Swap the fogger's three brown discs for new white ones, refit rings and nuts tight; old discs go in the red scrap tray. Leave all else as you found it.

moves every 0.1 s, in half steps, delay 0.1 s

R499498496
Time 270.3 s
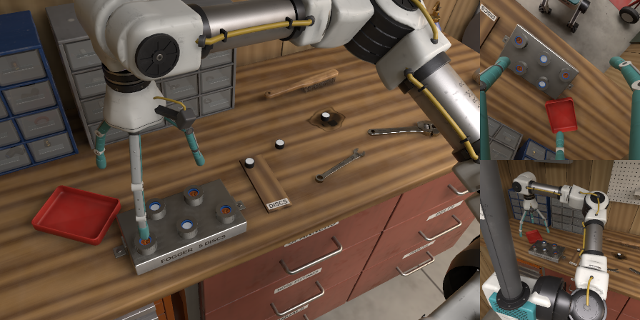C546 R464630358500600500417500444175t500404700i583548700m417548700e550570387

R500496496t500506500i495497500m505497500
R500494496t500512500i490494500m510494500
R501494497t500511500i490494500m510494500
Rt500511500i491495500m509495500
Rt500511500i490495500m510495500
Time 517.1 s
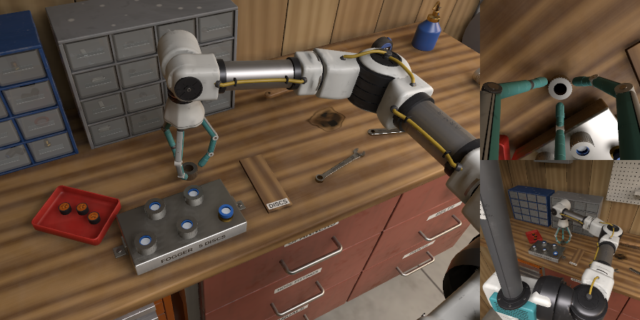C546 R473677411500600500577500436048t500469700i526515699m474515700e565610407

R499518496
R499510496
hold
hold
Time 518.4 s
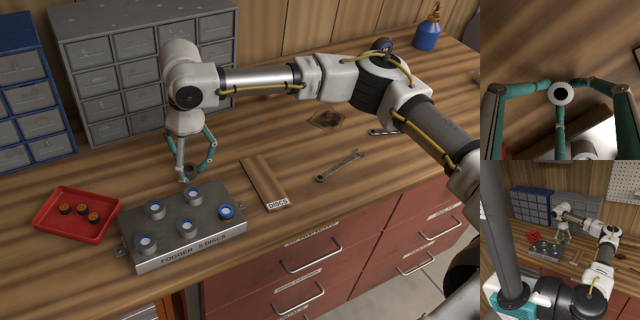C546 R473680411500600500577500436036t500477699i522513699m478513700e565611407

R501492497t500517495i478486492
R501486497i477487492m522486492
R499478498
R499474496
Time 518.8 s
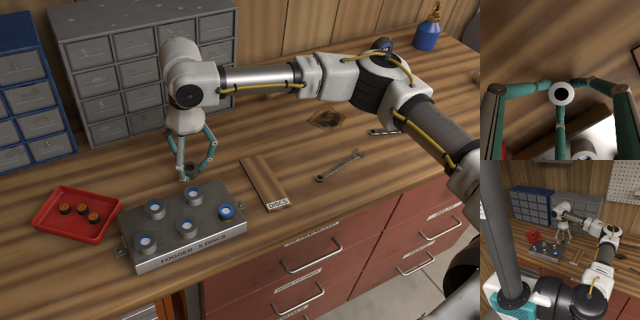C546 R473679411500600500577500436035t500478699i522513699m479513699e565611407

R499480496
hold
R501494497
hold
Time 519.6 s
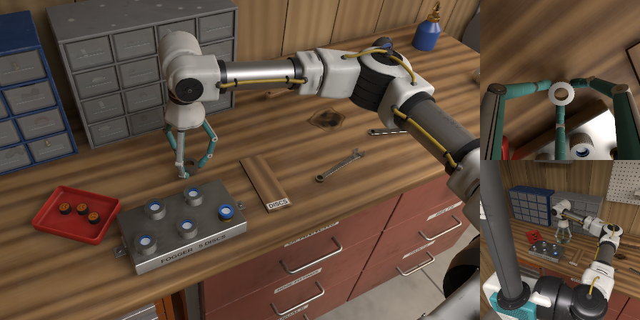C546 R473676411500600500577500436035t500478699i522513699m479513699e565609407

R514426471500456500500
R528418451502448499500
R542432426500440500500i477487491m523487491e530468510
R554456406500436500500e542480514
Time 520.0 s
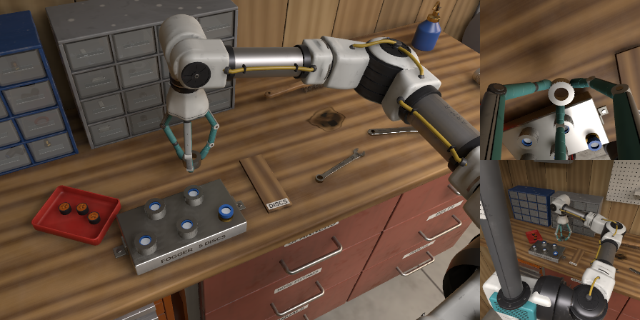C546 R476665406500600500591501458035t500478699i522513699m479513699e567605407

R562480393499434498500e542494514
R566492387499436498500e542502514
R564500388499440498500
R560506395499446498500
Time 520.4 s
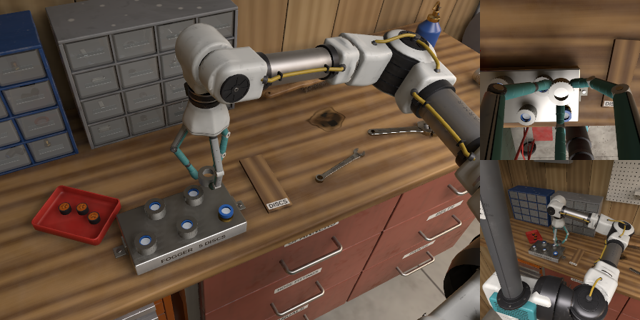C546 R487661388499600501600501496035t500478699i521513699m479513699e574602410

R546514420499458498500
R529520448499470498500
R513522473499484498500
R506522487
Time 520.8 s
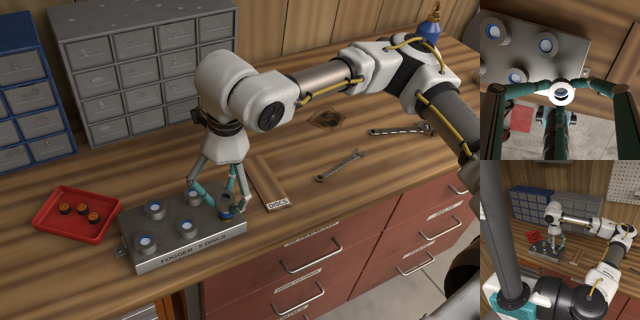C546 R495664375500600501598500521035t500478699i521513699m479513699e578604411

R500522494
R500520496
R499520498
R499518498
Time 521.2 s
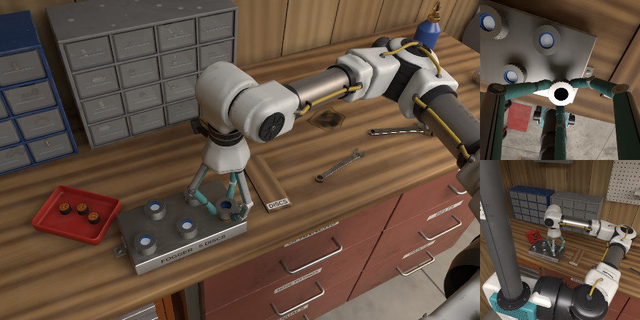C546 R495668374500600500597500522035t500478699i521513699m479513699e578607411

R499512498
hold
hold
R499500498500546500500t500516495i476488491e507492502
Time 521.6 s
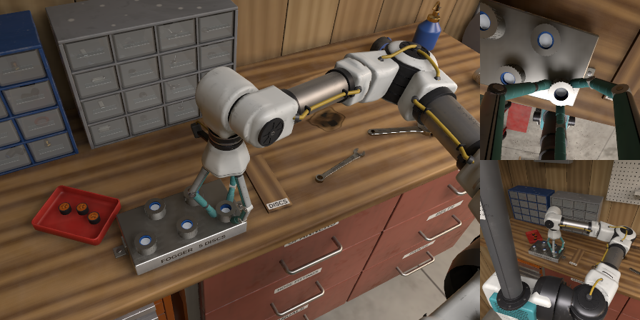C546 R495670374500600500598500522035t500478699i521513699m479513699e578608411

R499500498500592500500
R499500498500626500500
R499500496500636500500
R500500496500638500500
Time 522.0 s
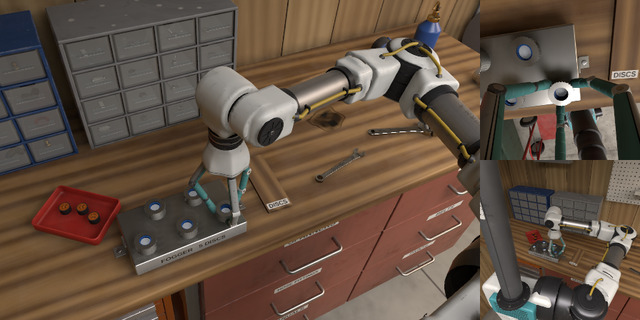C546 R495670374500600500595500470035t500478699i522513699m479513699e578607411

R500500496500640500500e507488502
R500498496500640500500
R500498496500640500500i475490491m522488492
R500500496500638500500
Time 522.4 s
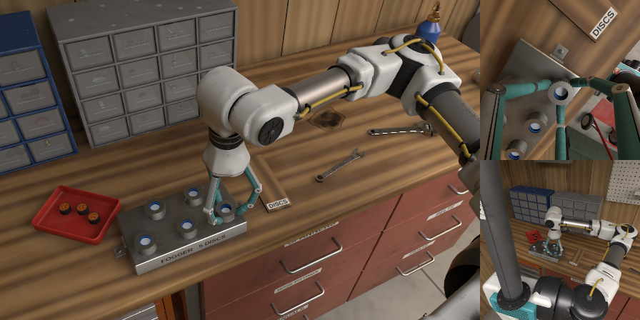C546 R495670375500600500541500409035t500478699i522512699m480513699e579605411

R500500494500638500500e504488500
R500498494500638500500
R498498494500640500500
R498500494500640500500
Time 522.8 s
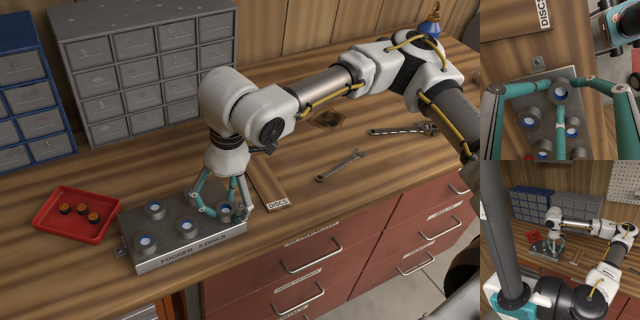C546 R496670375500600500460500408035t500477699i522512699m480512699e579603411

R498500494500640500500e502490499
R498498494500638500500
R498498494500638500500
R496498495500638500500e506486500
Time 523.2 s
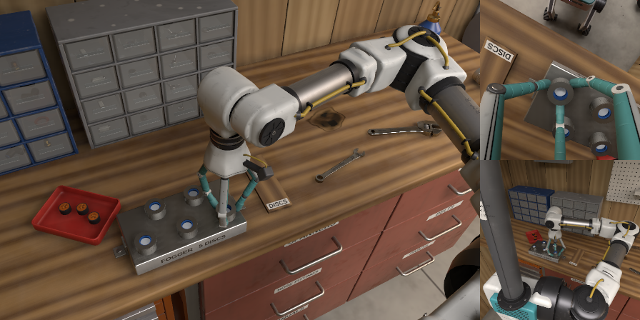C546 R496670375500600500405500469035t500477699i521512698m479512699e579600411

R497498497500640500500
R497498497501640502500
R497500497501640502500e506486500
R497498497501638502500
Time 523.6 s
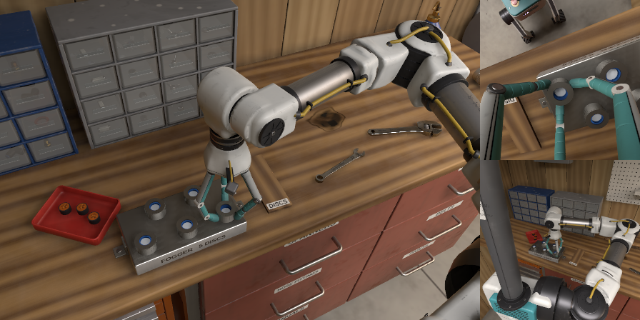C546 R496670374500600500413500550035t500477699i521512698m479512699e579598411

R497498497500638500500
R497498499500640500500e506480498
R497498499500640500500
R499498498500640500500
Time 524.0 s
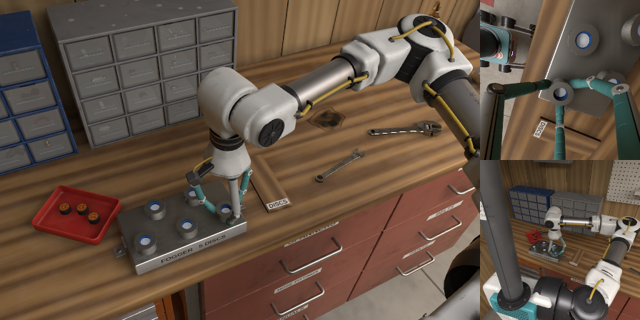C546 R496671374500600500479500598035t500477699i521512698m479512699e579595410

R499498498500632500500
R500498500501592502500
R500498500503548501500
hold
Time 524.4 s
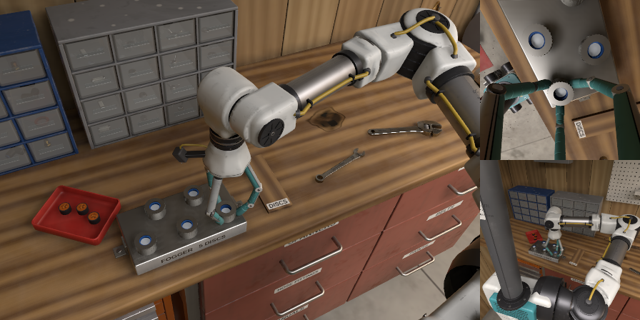C546 R496671374500600500546500589035t500477699i521512698m479512699e580592410

hold
R500498500500500500500
R500500500t500512497i482493494m517490494
R500500500500496500500t500504499i494497498m506497498
R500500500500486500500t500499500i501500500m500501500
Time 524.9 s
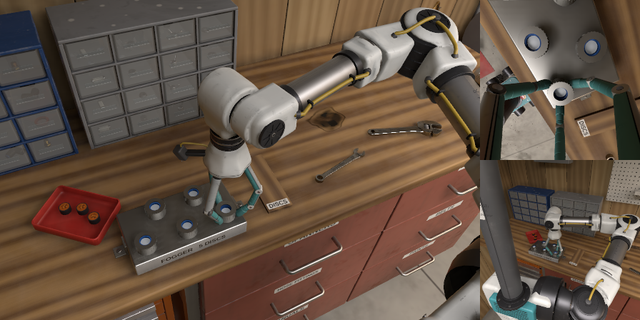C546 R495671374500600500550500587035t500477699i521512698m479512699e580592410

R499498498500444500500t500499500i501501500m499501500e503502501
R499498498500400500500t500499500i502501500m499501500
R501498497502370499500t500499500i502501500m499501500
R501498497502358499500t500499500m499501500
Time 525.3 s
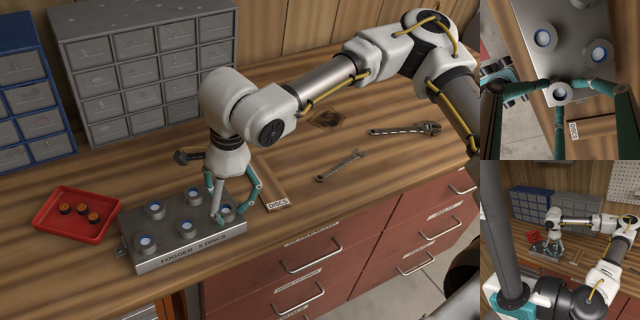C546 R495671374500600500524500597040t500474699i523513699m477513699e580592410

R499498498500356500500
R499498496500354500500e501520504
R499498496500354500500
R499498496502354499500t500499500
